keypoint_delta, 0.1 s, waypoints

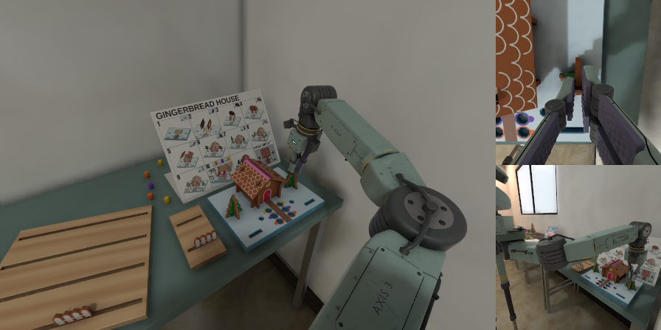R 153 438 613, -11 98 16, 82 0 57, 7. Base. Camera 539, 0 57 82, 100 0 0

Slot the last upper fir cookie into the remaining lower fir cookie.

R500500500485500490515500510 B500500500
